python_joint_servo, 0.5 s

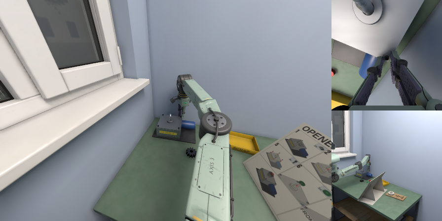R joints 12 103 -90 43 -83 96 -90, 910 119 101, 6 0 -100, 85 52 5, 16. Torso joints 602. Base. Camera 242 27 535, 82 26 -51, 30 -95 0
arm.servo_j([0.210, 1.801, -1.576, 0.754, -1.440, 1.684, -1.571])
arm.gripper.move(0.016)
torso.move(0.602)
base.move(0.000, 0.000, 0.000)

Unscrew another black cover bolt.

arm.servo_j([0.243, 1.817, -1.600, 0.822, -1.410, 1.664, -0.444])
arm.gripper.move(0.007)
